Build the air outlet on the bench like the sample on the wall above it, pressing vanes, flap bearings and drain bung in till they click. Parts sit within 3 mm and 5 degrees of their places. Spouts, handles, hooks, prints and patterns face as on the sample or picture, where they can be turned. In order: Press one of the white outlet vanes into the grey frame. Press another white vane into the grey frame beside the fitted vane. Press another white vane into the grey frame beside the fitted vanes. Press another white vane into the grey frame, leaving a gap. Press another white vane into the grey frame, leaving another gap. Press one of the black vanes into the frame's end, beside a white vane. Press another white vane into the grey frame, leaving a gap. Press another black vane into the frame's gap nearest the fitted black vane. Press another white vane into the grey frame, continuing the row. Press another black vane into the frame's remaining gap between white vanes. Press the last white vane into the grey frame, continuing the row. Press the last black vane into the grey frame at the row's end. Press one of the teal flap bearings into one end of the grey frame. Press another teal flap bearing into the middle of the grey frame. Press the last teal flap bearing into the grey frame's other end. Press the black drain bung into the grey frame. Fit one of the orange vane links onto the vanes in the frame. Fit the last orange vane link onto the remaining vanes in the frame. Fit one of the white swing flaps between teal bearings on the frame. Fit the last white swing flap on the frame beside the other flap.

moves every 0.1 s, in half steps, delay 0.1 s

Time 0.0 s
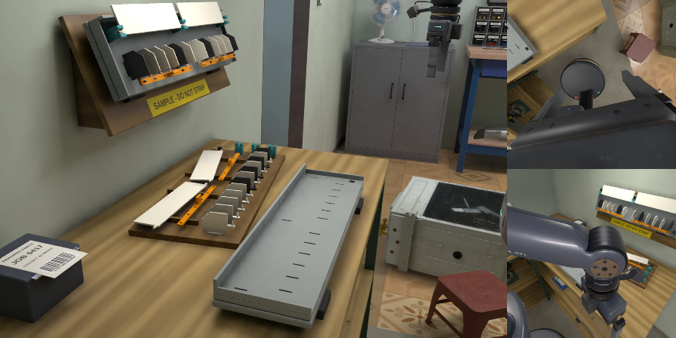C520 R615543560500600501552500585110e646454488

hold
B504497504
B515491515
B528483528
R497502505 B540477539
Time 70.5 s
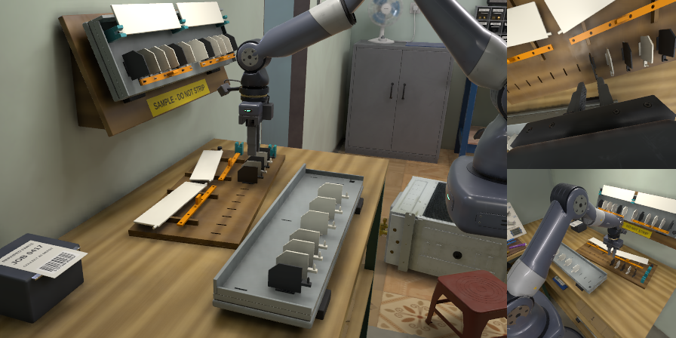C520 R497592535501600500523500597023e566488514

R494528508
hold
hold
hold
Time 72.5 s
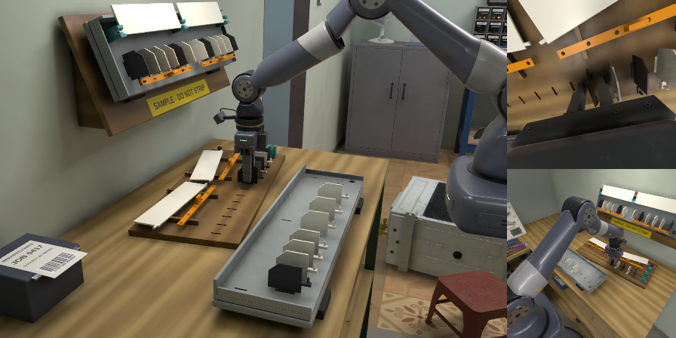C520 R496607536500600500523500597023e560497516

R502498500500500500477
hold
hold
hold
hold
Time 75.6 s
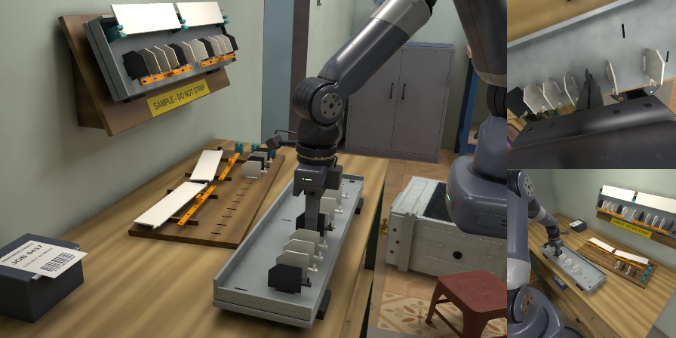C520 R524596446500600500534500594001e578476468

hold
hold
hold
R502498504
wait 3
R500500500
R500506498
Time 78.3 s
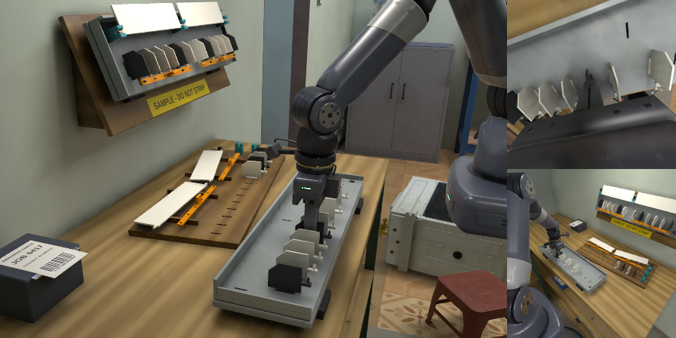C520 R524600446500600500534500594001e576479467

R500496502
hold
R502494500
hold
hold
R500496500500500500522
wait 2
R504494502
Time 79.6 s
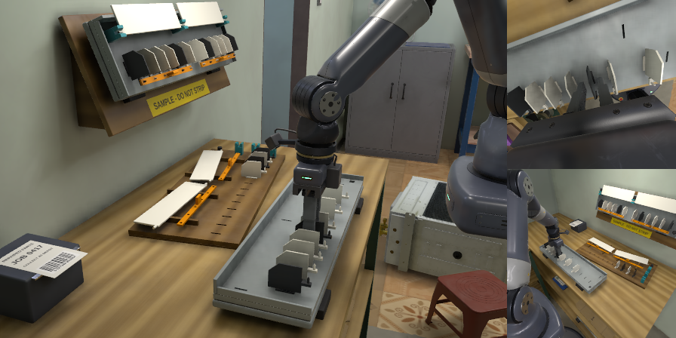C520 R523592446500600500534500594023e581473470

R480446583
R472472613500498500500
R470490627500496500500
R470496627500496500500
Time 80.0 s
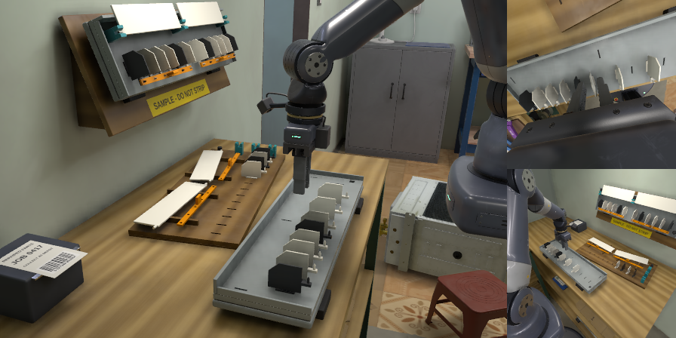C520 R518582466500600500533500594023e582470482

R470500627502494500500
R470500629502494500500
R470500627500494500500
R470500625500494500500
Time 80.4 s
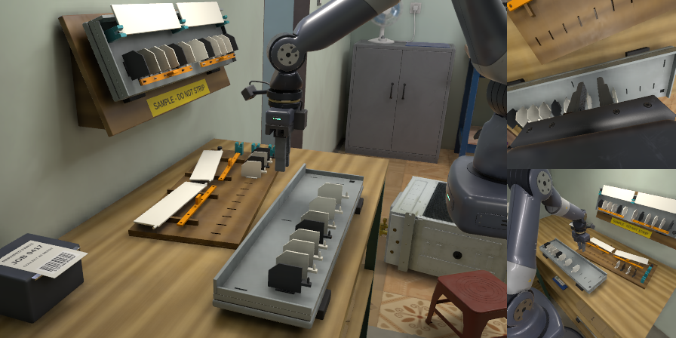C520 R511582494500600500529500596023e578472495

R470500627502494500500
R470500629502494502500
R470504629
R470510625500496500500
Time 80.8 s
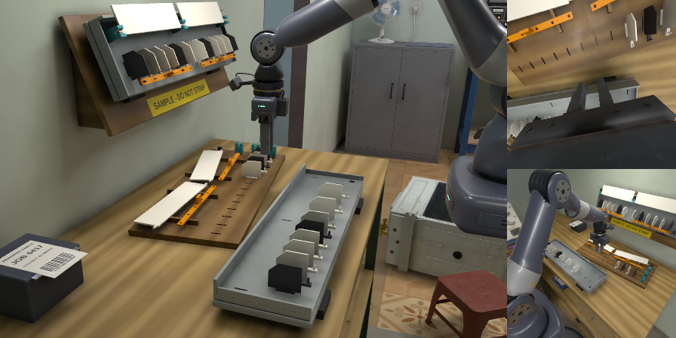C520 R505582522500600500525500597023e573478508

R472526611
R477544593
R487554557
R495552528
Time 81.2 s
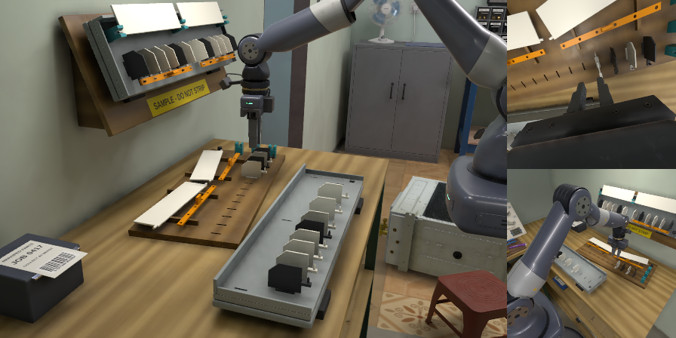C520 R499590544501600499523501597023e566490519

R500530506
R502510500
hold
hold
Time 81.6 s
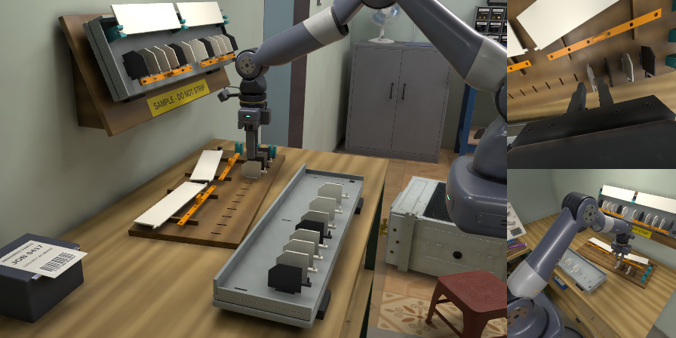C520 R498595546500600500523500597023e565492520

hold
hold
hold
R502498498
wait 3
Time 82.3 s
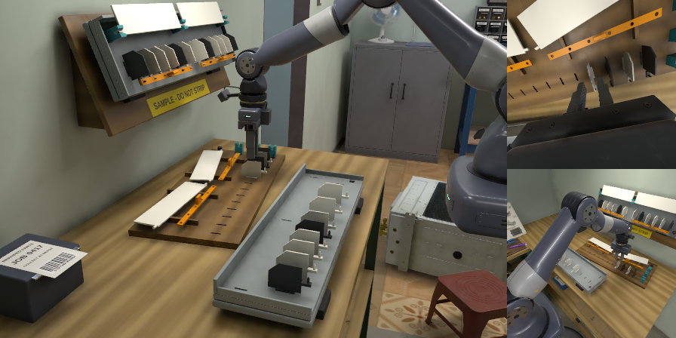C520 R498595546500600500523500597023e565492520

R502516500
R504532500
R504540500
R502540500
R502534500
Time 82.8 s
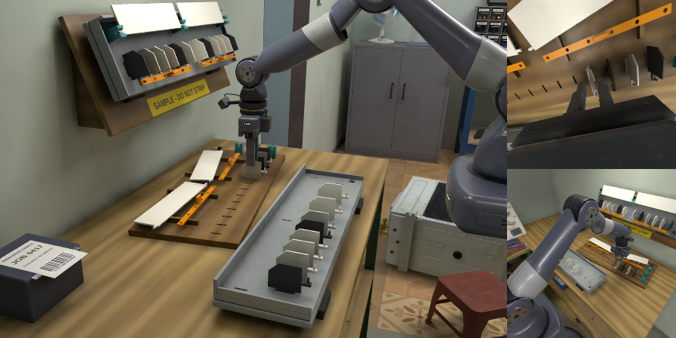C520 R499602546500600500523500597023e563496521

R502526500
R502512500
hold
hold
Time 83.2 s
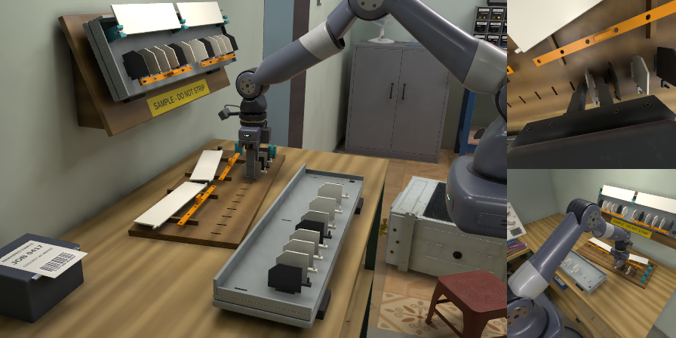C520 R499607546500600500523500597023e562498521

R502498500500500500477
hold
hold
hold
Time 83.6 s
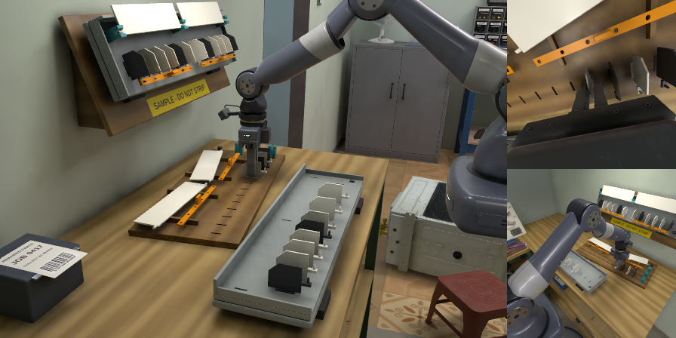C520 R499607546500600500523500597002e562498521

hold
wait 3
R502484500
R502464500
R504440496
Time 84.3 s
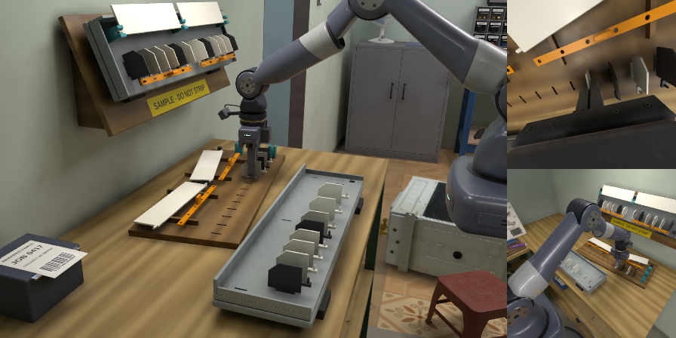C520 R499605546500600500523500597001e563496521

R513422489
R534410468
R557412445500502500500
R576438426500506500500
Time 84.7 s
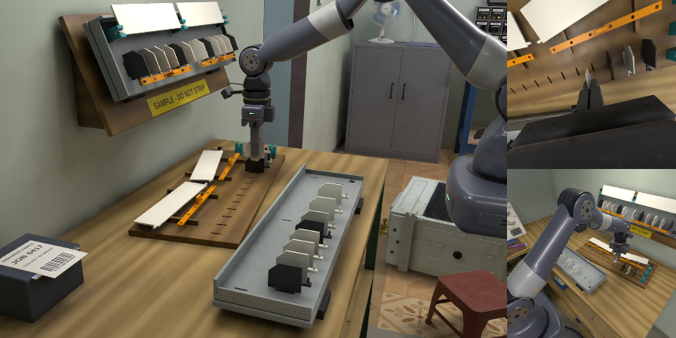C520 R503588541500600500524500597001e572481515

R586466412500508500500
R593486407500508498500
R595496407500510498500
R595504405498510500500
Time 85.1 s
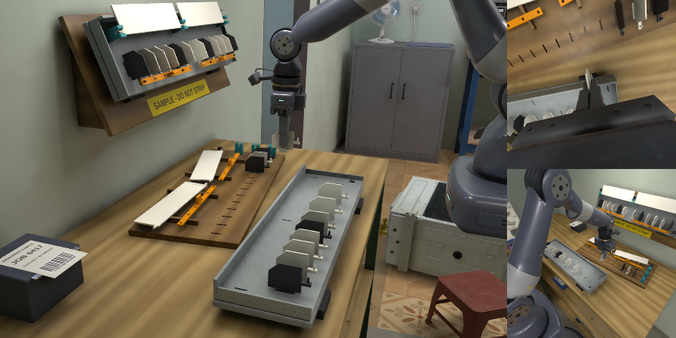C520 R522581522500600501529499596001e586467504

R593512407498508500500
R582534420
R565554437500502498500
R538560464
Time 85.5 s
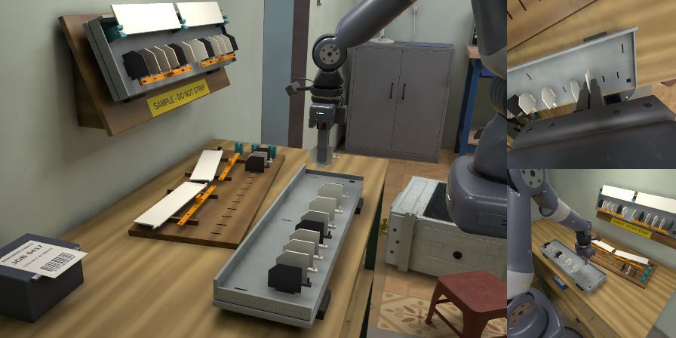C520 R540587503500600500534500594001e592463496

R517554487
R506532498
R502510500
hold
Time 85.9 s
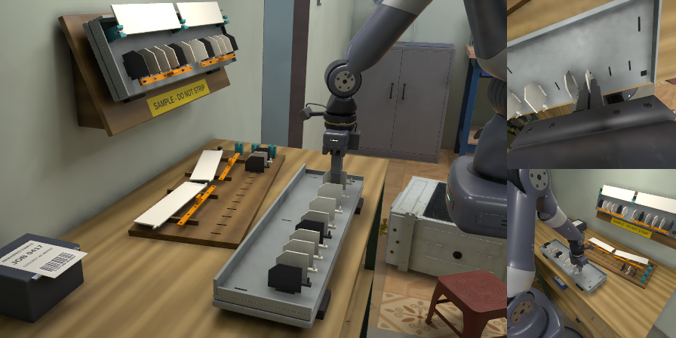C520 R544596499501600500534499594001e587465496

hold
hold
hold
R500500502
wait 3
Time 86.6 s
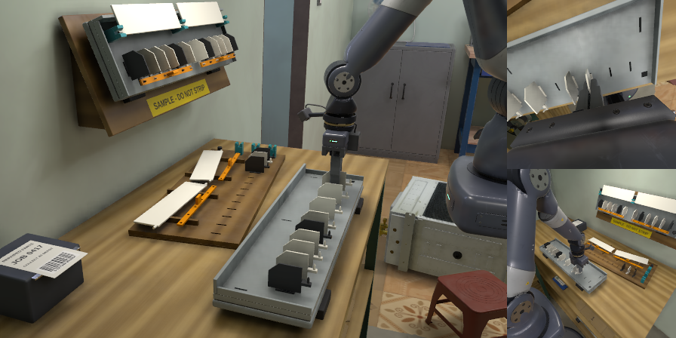C520 R543596500501600500534500594001e587466496

R502502502
R502506504
R502508504498500502500
R502510502
R502510500500500500500
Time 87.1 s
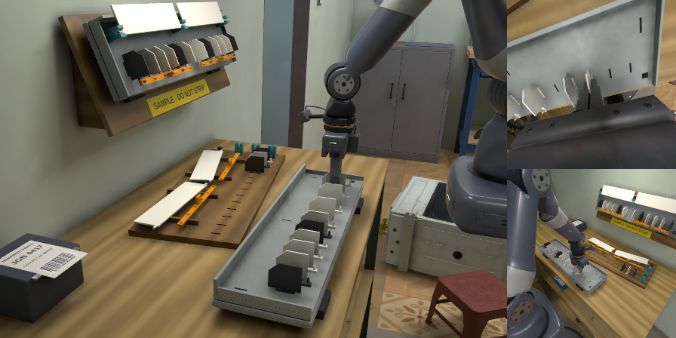C520 R544598500500600499534501594001e586466497

R502510500
R500510500
R502510502
R502510502
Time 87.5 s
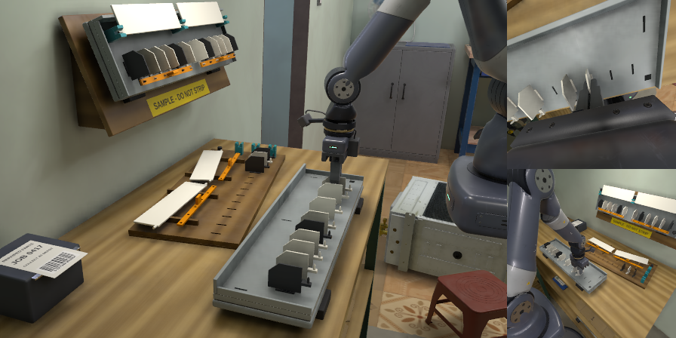C520 R544600500500600500534500594001e584468497

R502514502
R502518502
R502524502
R502528502
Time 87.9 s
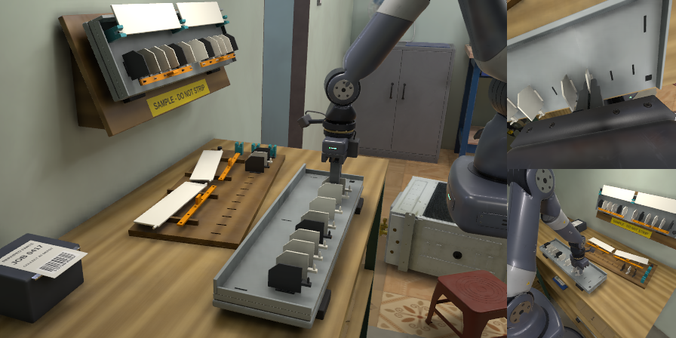C520 R543600500500600500534500594001e584468497

R500500502
hold
hold
hold
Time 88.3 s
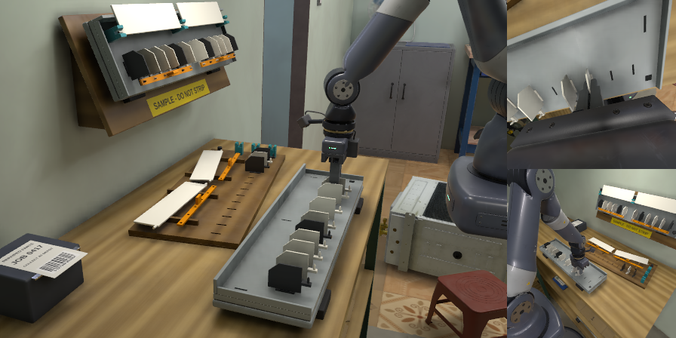C520 R543600500500600500534500594001e584468497

hold
hold
R502498502
R502496502
hold
hold
R502498502500500500522
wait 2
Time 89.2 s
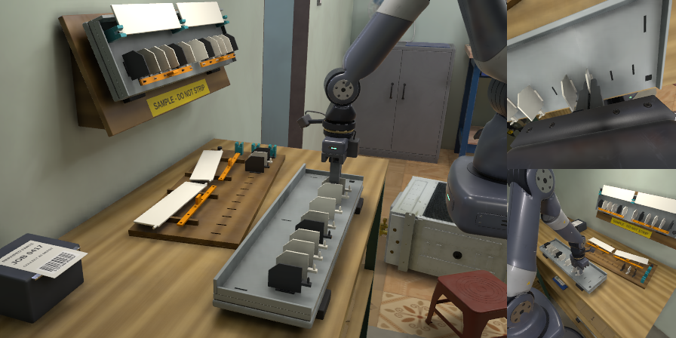C520 R543600500500600500534500594007e584468497

R502492500
R502474500
R500452504
R487440519
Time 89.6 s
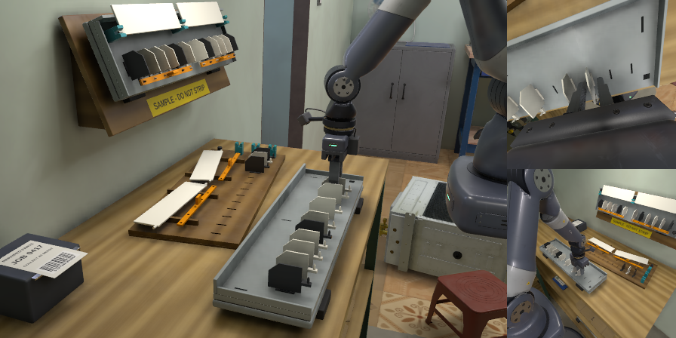C520 R544598500500600500534500594023e586466497

R470438541
R451456566500498500500
R434478585500496500500
R427494594500494500500
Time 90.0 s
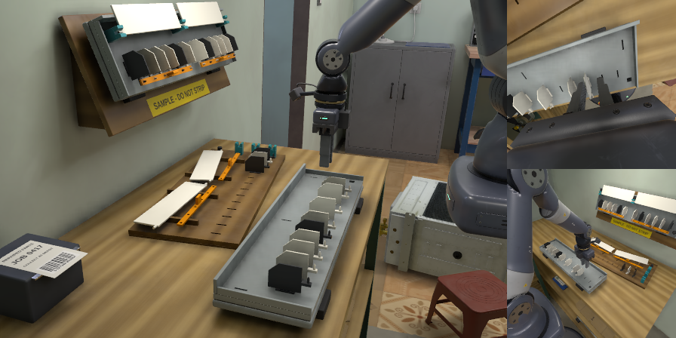C520 R537586509500600500534500594023e592463500

R427498596500492500500
R427500598502492500500
R425500596502492502500
R427504594500492502500
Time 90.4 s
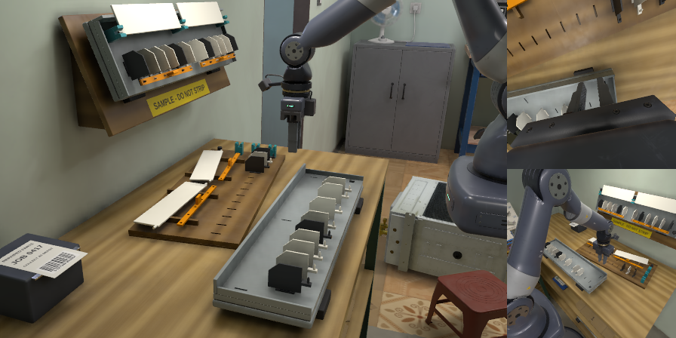C520 R521585530501600500528500596023e582471510

R429508595500494502500
R438520583502496500500
R448534570502496500500
R466542542
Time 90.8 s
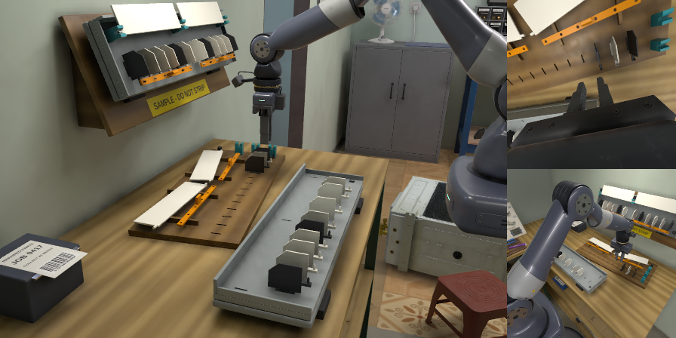C520 R504588551501600500524500597023e569488523

R483542523
R496524506
R502508500
R502500498
